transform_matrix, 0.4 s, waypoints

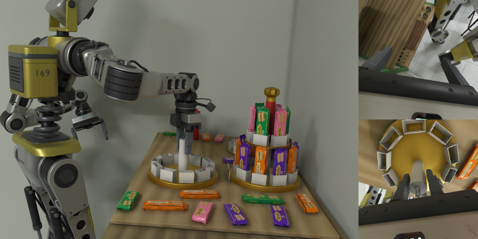R 242 -430 956, 0 0 -100, -16 -99 0, 36. L 211 113 859, -5 -62 -78, -82 47 -32, 110. Base. Camera -538 -1291 1292, 64 74 -20, 76 -65 4
right matrix: 0.987 -0.163 -0.002 0.242 -0.163 -0.987 -0.002 -0.430 -0.002 0.003 -1.000 0.956; gripper: 0.036
left matrix: -0.567 -0.822 -0.048 0.211 -0.626 0.468 -0.623 0.113 0.535 -0.324 -0.781 0.859; gripper: 0.110
base: 0.000 0.000 0.000

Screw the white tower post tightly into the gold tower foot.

right matrix: 0.710 0.705 0.001 0.242 0.705 -0.710 -0.003 -0.429 -0.001 0.003 -1.000 0.957
